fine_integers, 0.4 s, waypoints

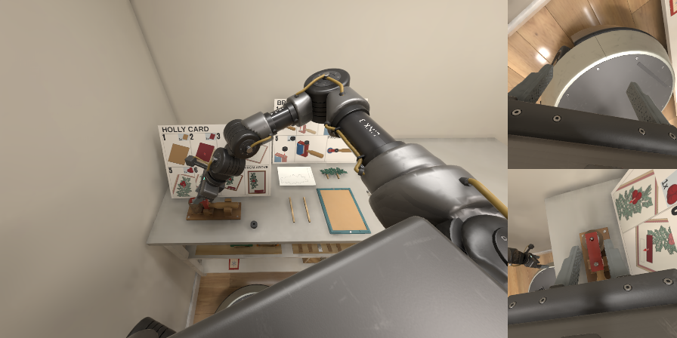R 493 32 941, 22 56 -80, 93 -36 0, 35. L 114 251 378, 12 -23 -97, 36 -90 26, 110. Head -22 49. Camera 123 -29 1445, 61 -25 -75, -37 -93 0
49344,3229,94126,-22152,-15173,-7420,3494,11381,25057,37817,28340,5588,1016,11000,-3811,8486

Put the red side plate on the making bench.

49488,3605,92290,-22191,-15135,-7427,3494,11380,25062,37807,28336,5603,1016,11000,-3808,8487
